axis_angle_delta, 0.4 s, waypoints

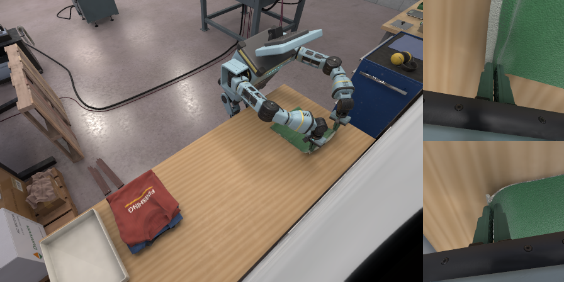R 649 -115 58, 13 0 -99, -99 1 -13, 4. L 652 156 55, 13 1 -99, -99 1 -13, 4. Base. Camera 868 -1086 1207, -48 37 -80, 64 77 -3

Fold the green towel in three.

right position: -3.0 0.0 3.1; rotation: -0.01 -1.00 0.00 7.5; gripper: 0.1
left position: -3.0 0.0 3.1; rotation: -0.06 -1.00 0.02 7.8; gripper: 0.1
base: -0.1 0.0 0.0
